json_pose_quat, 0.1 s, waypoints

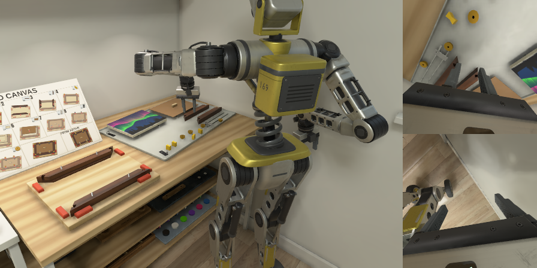R 112 -307 -15, -1 -20 -98, 11 -97 20, 110. L 491 138 93, 8 -12 -99, 45 89 -6, 40. Base. Camera -756 550 637, 83 -32 -46, -34 -94 4
{"right": {"position": [0.112, -0.307, -0.015], "rotation": [0.101, 0.993, 0.053, -0.013], "gripper": 0.110}, "left": {"position": [0.491, 0.138, 0.093], "rotation": [0.054, 0.231, 0.970, -0.046], "gripper": 0.040}, "base": [0.000, 0.000, 0.000]}

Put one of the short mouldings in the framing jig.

{"right": {"rotation": [0.101, 0.993, 0.053, -0.012]}, "left": {"position": [0.535, 0.052, 0.086], "rotation": [0.074, 0.428, 0.900, -0.041]}}
